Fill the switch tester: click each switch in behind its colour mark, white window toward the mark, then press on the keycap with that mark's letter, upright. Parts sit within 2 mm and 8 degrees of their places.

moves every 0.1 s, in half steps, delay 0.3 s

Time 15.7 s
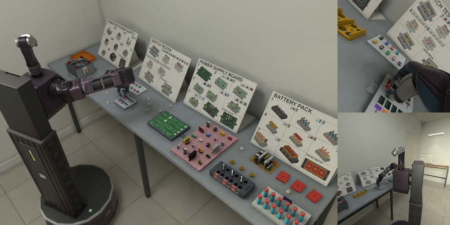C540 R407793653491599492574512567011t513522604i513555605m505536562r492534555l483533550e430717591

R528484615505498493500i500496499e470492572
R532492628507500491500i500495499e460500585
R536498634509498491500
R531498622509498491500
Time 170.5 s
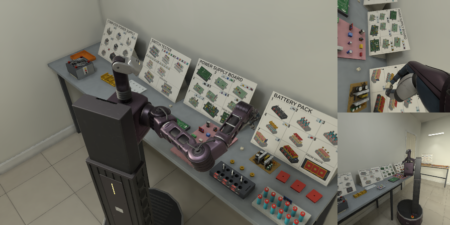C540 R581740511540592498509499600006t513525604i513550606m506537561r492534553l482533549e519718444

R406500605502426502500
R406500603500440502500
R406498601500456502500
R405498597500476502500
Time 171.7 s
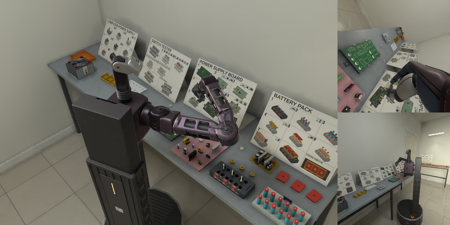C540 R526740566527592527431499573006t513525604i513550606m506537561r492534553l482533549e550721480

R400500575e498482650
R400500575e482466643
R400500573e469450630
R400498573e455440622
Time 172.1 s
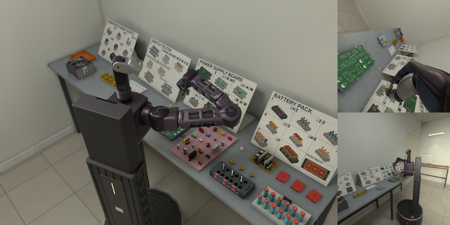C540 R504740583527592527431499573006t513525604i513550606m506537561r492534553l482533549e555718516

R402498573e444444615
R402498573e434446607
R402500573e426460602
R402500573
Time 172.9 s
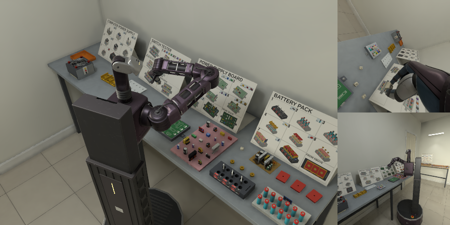C540 R466740612527592527431499573006t513525604i513550606m506537561r492534553l482533549e530702561

R402586575e406550569
R402602575e402570563
R402608575e401594553
R404612573
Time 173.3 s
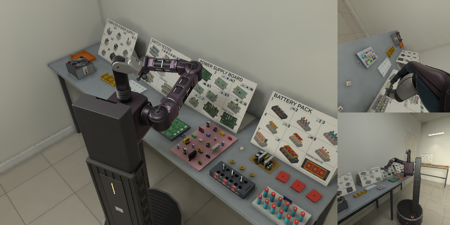C540 R449746624527592527431499573006t513525604i513550606m506537561r492534553l482533549e517705573

R406612571e390616526
R420606562e397614510
R437600547e414598497
R464576530e442570491
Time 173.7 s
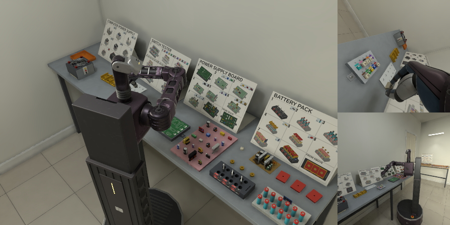C540 R427769640527592527431499573006t513525604i513550606m506537561r492534553l482533549e490726586

R485554515e471556488
R498528506e490536491
hold
R502502500502500500500
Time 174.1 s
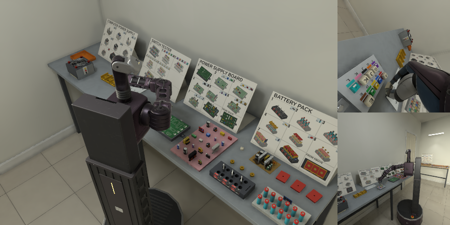C540 R416786649527592527431499572006t513525604i513550606m506537561r492534553l482533549e477741585

hold
hold
R502504496
R500506494
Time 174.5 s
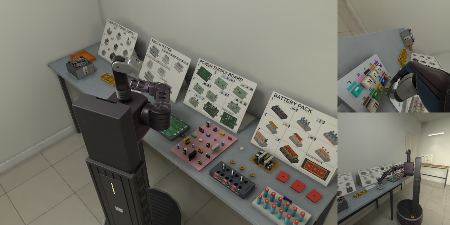C540 R416789649527592528431498572006t513525604i513550606m506537561r492534553l482533549e477743584

R500512494
R500516494
R500518496
R500516498
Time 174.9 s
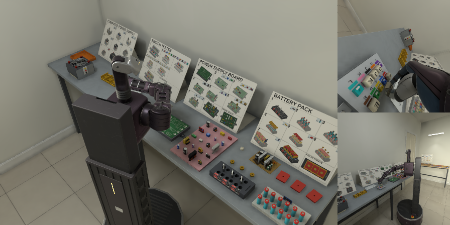C540 R416789649527592528431498572006t513525604i513550606m506537561r492534553l482533549e477744584

R500510500
Rt500502500i501498500
Rt500501500i500499500
Rt500499500i500501500
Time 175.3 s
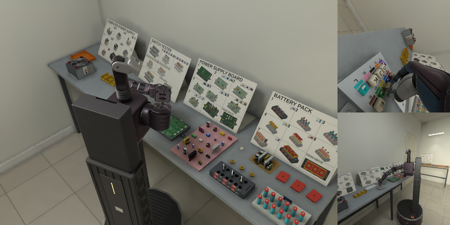C540 R416793648527592528431498573006t513525604i513550606m506537561r492534553l482533549e477746583

Rt500497500i499503500
Rt500496500
hold
hold
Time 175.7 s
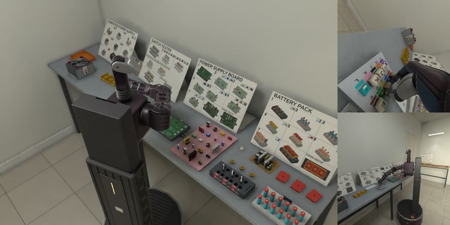C540 R416793648527592528431498572007t513524605i513551606m506537561r492534553l482533549e477746583

Rt500496500i500502499
hold
Rt500495501
Rt500494501
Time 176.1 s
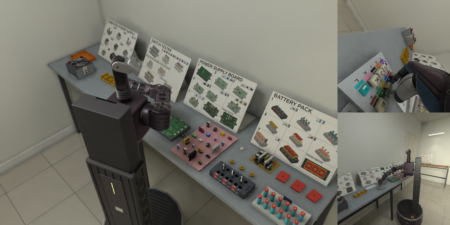C540 R416793648527592528431498572008t513523604i513552606m506537561r492534553l482533549e477746583

hold
R500498498i500501501
R500494498t501493501
R500490498
R500484498498500500500t500497500i499503500
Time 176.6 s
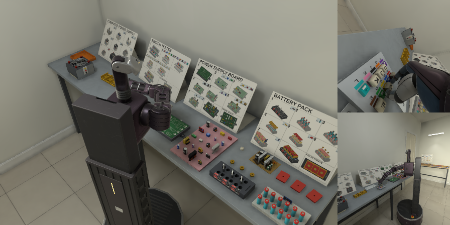C540 R416793648527592528431498572010t512522604i513553605m506537561r492534553l482533549e477746583

R502480496494500500500t500505500i500502500m500500501r500500501l500500501
R508482492482504503500r500500502
R515488491470506506500t500505500m500500502
R515494491468506506500l501500501
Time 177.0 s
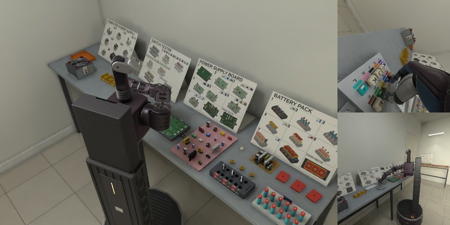C540 R416791648527592527431499573017t513517605i513555606m506537561r492534553l482533549e477745584

R511496491474504505500
R506498492484504503500i500499500
Rt500501500
hold
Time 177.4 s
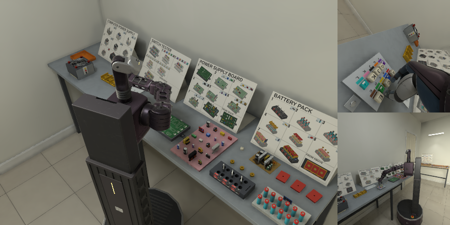C540 R419789646524597509433510574012t513522605i513556606m506537562r492534555l482533550e477743584

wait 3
R500500498
R502500498
hold
R500500498
hold
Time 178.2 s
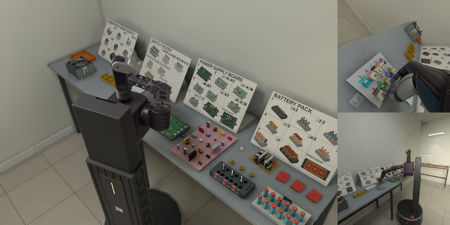C540 R419789645523597504434513574010t513523605i513555606m506537563r492534555l482533550e477742584

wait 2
R498500500
R496502500
R496504500
R498510500
R498514500
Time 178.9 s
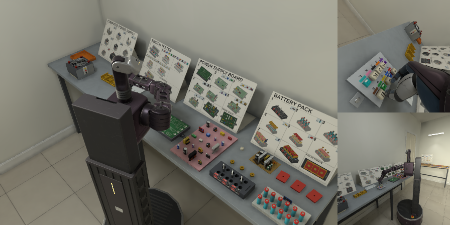C540 R419789645523597504434513574010t513523605i513555606m506537563r492534555l482533550e477742584

R500518500
R500522498i500501500
R502522498i500503500
R502522498
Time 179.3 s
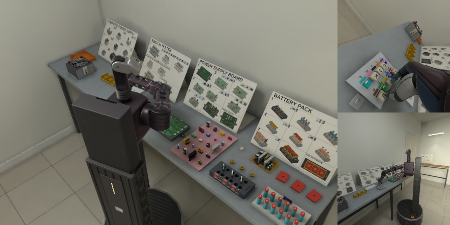C540 R419791645523597505434512574010t513523605i513554605m506537563r492534555l482533550e476743584

R504522498496500498500i499505501
hold
Ri499506502
Ri499507502
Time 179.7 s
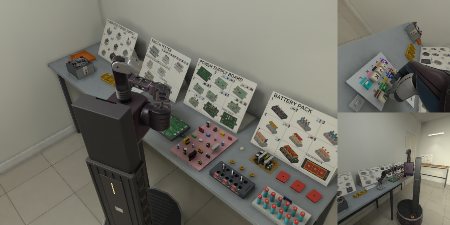C540 R418791645522597506434511574009t513523605i513552604m506537563r492534555l482533550e476744584

hold
R506512498t499497499i499512502
R510500497496502498500t499497500i499513503
R527476489496508500500i500513502e536474506
R551446481498518502500i500512502e566448510
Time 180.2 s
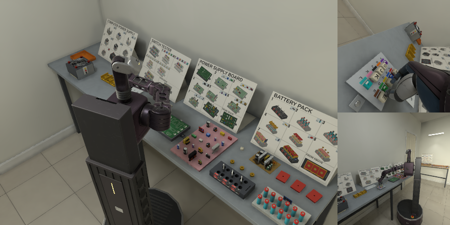C540 R418791645522597506434511574009t513523605i513553604m506537563r492534555l482533550e476744584

R578434468498526502500i500501500e594434503
R601446455498534504500i500494499e613444490
R615470450496540506500i500493499e617450478
R623488449498542506500i500495499e616452468
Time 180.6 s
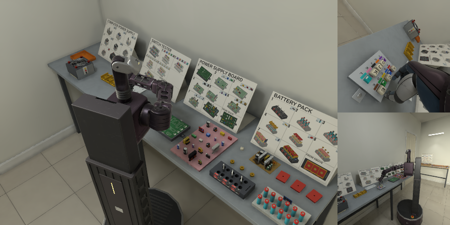C540 R423787644522597503438512577019t512520605i513566606m506537563r492534555l482533550e483739585

R623496447498542506500e612456458
R623498447498542506500e607460450
R623498447498542508500e599462441
R623498447500542506500e592456437
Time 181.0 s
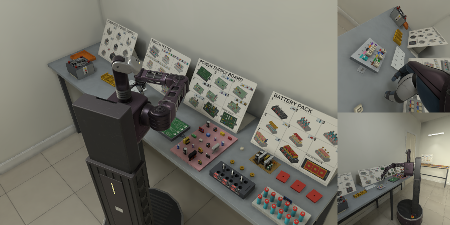C540 R444780635519598497458510590016t512520605i513560606m506537563r492534555l482533550e505729582

R623500447500542506500e588464429
R623498447500544506500e582478422
R623500445502544506500e581494414
R623498445502544506500
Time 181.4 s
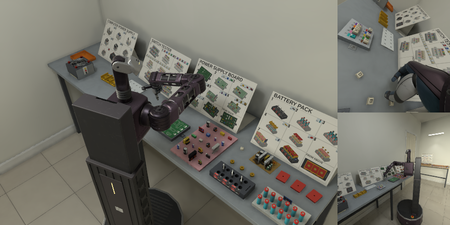C540 R468780625512599493484509598016t512520605i513559605m506537563r492534555l482533550e525722571

R621500445502542506500
R619500446502542504500
R615500446504542504500
R609498444504542504500e542502398
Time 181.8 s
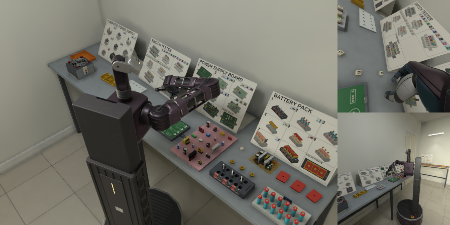C540 R495779613504600492516508598016t512520605i513559605m506537563r492534555l482533550e544720549

R603498440504542504500e531502402
R596498437504542502500e525504403
R586498433504542502500e517506409
R578498430506542502500e513508407
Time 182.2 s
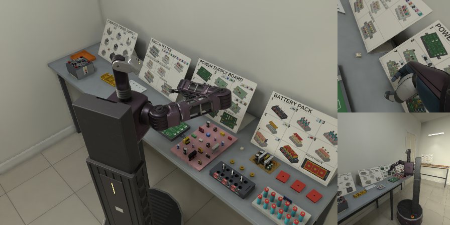C540 R515780603499600494540506592016t512520605i513559605m506537563r492534555l482533550e551721534

R570500426506542502500e505506410
R564500423506542502500
R560500423506542502500
R556500423506542502500
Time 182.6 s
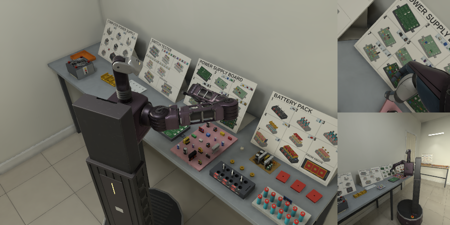C540 R535779589495600499566504575016t512520605i513559605m506537563r492534555l482533550e555722511

R556500423506542500500
R556498423506542500500
R558500423506542500500
R558500423506542498500
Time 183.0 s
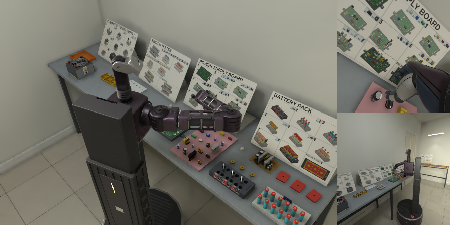C540 R547779574493600505585503553016t512520605i513559605m506537563r492534555l482533550e554724494

R558500423506542498500
R556500423506544498500
R558500423506544498500
R558500423504542496500
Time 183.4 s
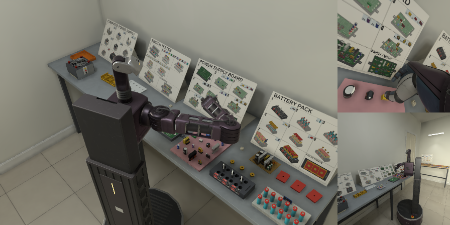C540 R559779559496599511596501527016t512520605i513559605m506537563r492534555l482533550e549725479

R556506425504542496500
R554520427506540496500
R548540435504536498500
R539558448504530498500
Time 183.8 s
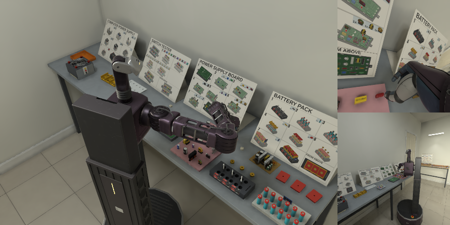C540 R571779544501599516600499498016t512520605i513559605m506537563r492534555l482533550e544725469

R526560467502520498500
R513548485500510498500
R502530494
hold
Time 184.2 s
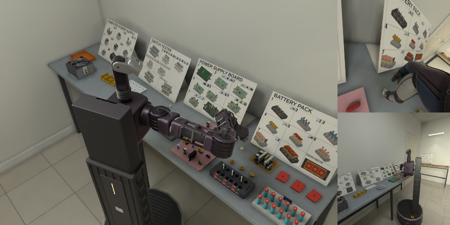C540 R580788532506598519597499475016t512520605i513559605m506537563r492534555l482533550e542725466

hold
hold
hold
hold
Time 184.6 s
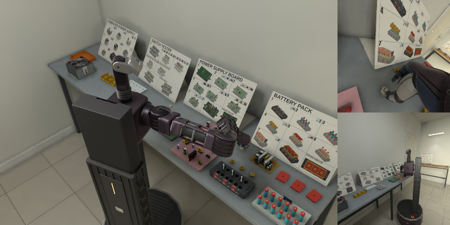C540 R581793530507598518596498473016t512520605i513559605m506537563r492534555l482533550e542725467

R498500504
hold
R500498504
R500498502
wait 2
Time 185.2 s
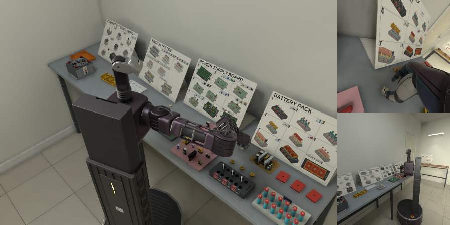C540 R581793530507598518596498473016t512520605i513559605m506537563r492534555l482533550e543725467

R498500502500504500500
R498504504500506500500
R498514506500508498500
R498524506500506498500
R498528504500504500500
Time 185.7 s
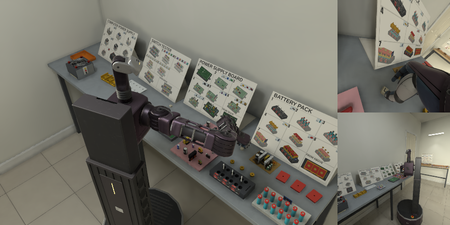C540 R581794531507598518596498471016t512520605i513559605m506537563r492534555l482533550e543725468

R498526504
R498518502
R498510502t500506500i500494500
R498504500i501490500
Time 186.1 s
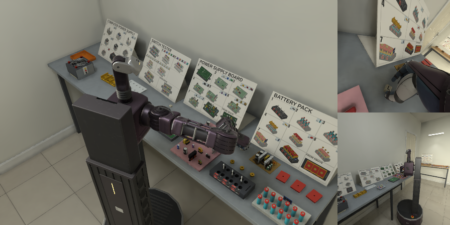C540 R581799531508598518595498468016t512520605i513559605m506537563r492534555l482533550e545726471

Rt500506500i500495500
Rt500506500i500495500
Rt500503499i500497499m499500499
Rr500500499l500500499
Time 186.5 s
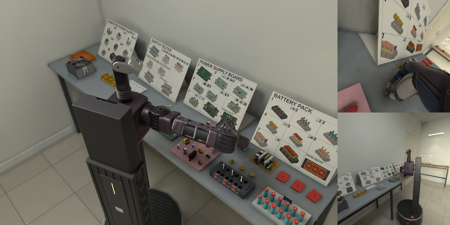C540 R581800531508598518595498468007t512525605i513553606m506537563r492534555l482533550e546726472

R498498502m500500498l500500498
R498486502i500498499r500500498
R498468504500496500500i500499500
R495438512496484502500
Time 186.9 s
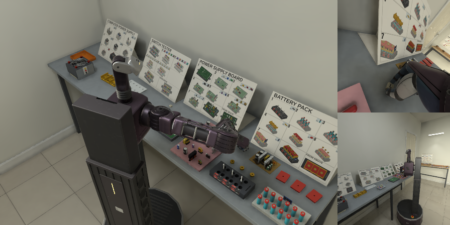C540 R581800531508598518595498468006t512526605i513551605m505537562r492534555l482533549e545726472

R487416523492468502500
R468414544488450501500m500500499
R448428565486436501500i501497499
R425456588482428501500
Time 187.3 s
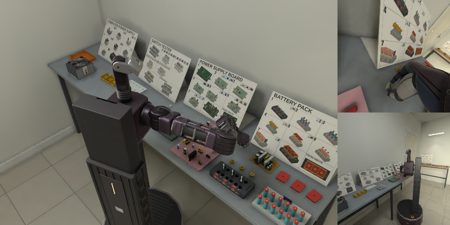C540 R580790533505599516598498478006t512526604i513552606m506537561r492534553l482533548e543725468

R406478601482428501500i500498499
R396494608484436499500t501503500
R398500601488448499500
R420502576494468500500
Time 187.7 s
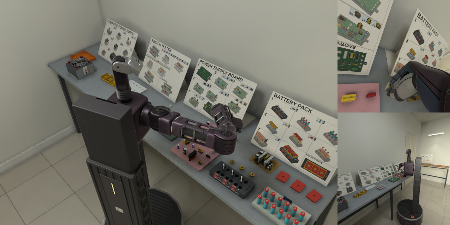C540 R566780548500600506597499524006t512526604i513551605m506537560r492534553l482533548e546724473

R452500543498486500500
R473498525500496500500
R477498521500498500500
R477498523
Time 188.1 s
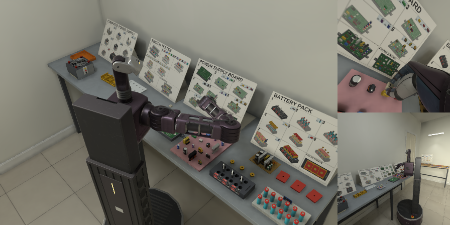C540 R551780563500600500588500547005t513526605i513551605m506537560r492534553l482533548e552726488

R475500523e506458542
R475500521500498500500e504460544
R477498521e502468542
R467500526498498500500e503470554
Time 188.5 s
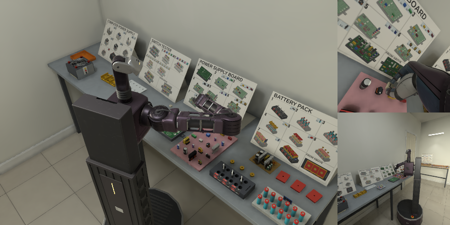C540 R547780567500600500588500548005t513526605i513552605m506537560r492534553l482533548e554722493

R442500543e497450598
R419498560e484434637
R408500563e468432650
R409500553e456444636
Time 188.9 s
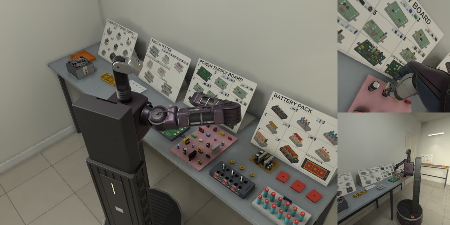C540 R540780573500600500587500549005t513526605i513552605m506537560r492534553l482533548e554712508

R414500541e447454619
R414498533e442462607
R416498531e436466599
R416498529e429466592
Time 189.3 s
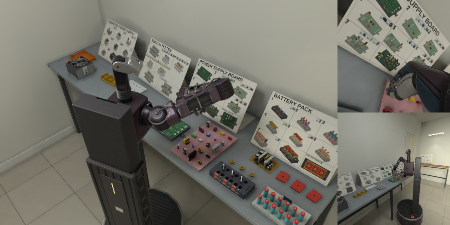C540 R524780583500600500587500549005t513526605i513552605m506537560r492534553l482533548e549703530

R418498528e417462586
R420498526e408458577
R425500524e404460567
R433500522e421474552
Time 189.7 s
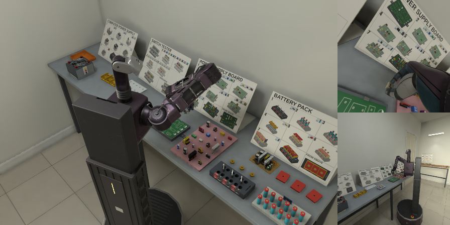C540 R506780590500600500587500549005t513526605i513552605m506537560r492534553l482533548e532693555

R453500515e450490531
R471498508t499502499e475498515
R486498503e490502505
hold
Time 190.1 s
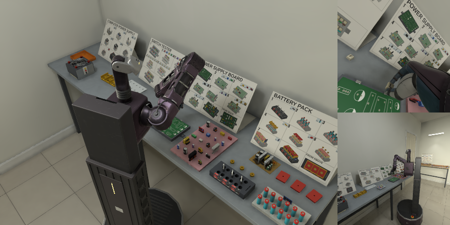C540 R494780594500600500587500549005t513526605i513552605m506537560r492534553l482533548e517688566

R498500500
hold
hold
hold
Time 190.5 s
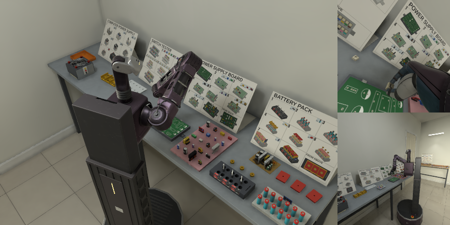C540 R492780594500600500587500549005t512526604i513551605m506537560r492534553l482533548e516688566

hold
R498500498
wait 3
B499501502
B496508512
Rt501503500 B490519528
R492498501500500498500 B484530545
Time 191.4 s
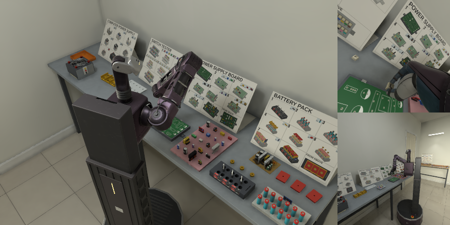C540 R492780594500600500587500549005t512526604i513551605m506537560r492534553l482533548e516688566

B479539557
B476543564
B475544566
R501498496 B477540561
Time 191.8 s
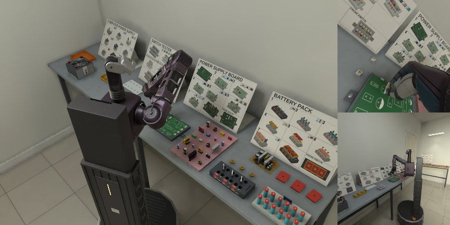C540 R473780599500600500582500557005t512526605i513551605m506537560r492534553l482533548e503688572

B481535553
B486525538
B492514522
hold
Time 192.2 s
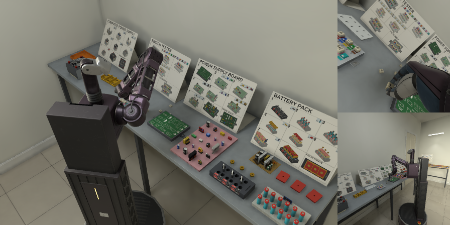C540 R435780603500600500570500571005t512527605i513552605m506537560r492534553l482533548e469688582

hold
hold
hold
hold
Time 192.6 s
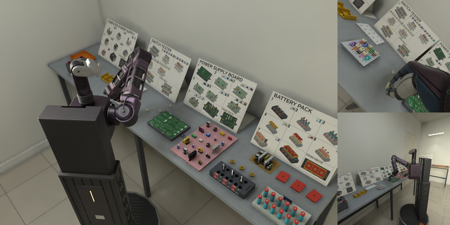C540 R425780603500600500566500575005t512527605i513552605m506537560r492534553l482533548e456688585

hold
hold
E502500
E516503
